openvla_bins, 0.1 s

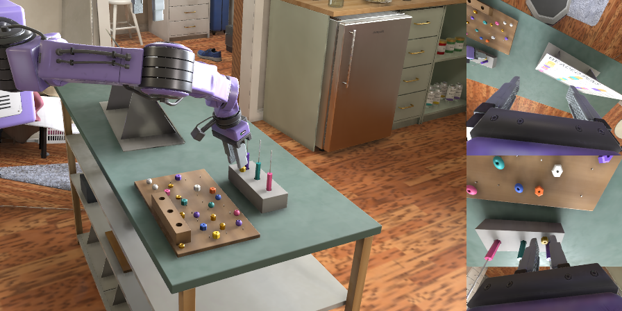R 11 11 1399, 18 77 61, -67 -35 65, 24. L -232 -388 1466, -4 89 45, -63 -37 68, 94. Base. Camera 721, 4 -89 -45

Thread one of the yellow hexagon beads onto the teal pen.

130 132 131 128 128 128 65 128 128 128 128 128 128 255 128 128 128
